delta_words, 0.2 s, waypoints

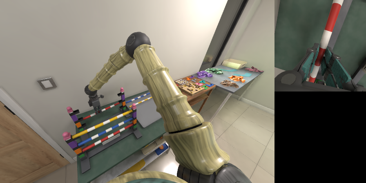R -348 615 569, 0 100 0, 60 0 -80, 17. Base. Camera 744, 0 57 82, 100 0 0

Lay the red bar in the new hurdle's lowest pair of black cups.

R right 1 down 3 near 12 tipaway 0 close 7 B500500500
